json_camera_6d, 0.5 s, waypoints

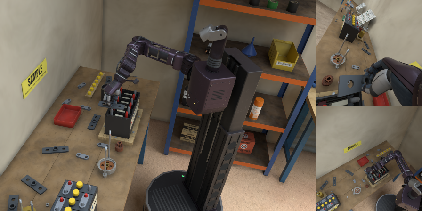R -229 -13 1615, -13 80 59, -72 34 -61, 18, tips 13 24 104, 20 54 105, 6 54 105, -9 36 47, -18 35 43. Base. Camera 2011, 13 -79 -59
{"arm": {"position": [-0.229, -0.013, 1.615], "rotation": [0.686, 0.501, -0.528, -0.717, 0.338, -0.610], "gripper": 0.018, "thumb": [0.013, 0.024, 0.104], "index": [0.020, 0.054, 0.105], "middle": [0.006, 0.054, 0.105], "ring": [-0.009, 0.036, 0.047], "little": [-0.018, 0.035, 0.043]}, "base": [0.000, 0.000, 0.000]}

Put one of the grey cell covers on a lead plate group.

{"arm": {"position": [-0.229, -0.011, 1.614], "rotation": [0.686, 0.501, -0.528, -0.716, 0.339, -0.610], "gripper": 0.003, "thumb": [0.014, 0.037, 0.100], "index": [0.019, 0.048, 0.103], "middle": [0.005, 0.048, 0.102], "ring": [-0.009, 0.036, 0.046], "little": [-0.018, 0.034, 0.043]}, "base": [-0.051, -0.017, 0.000]}
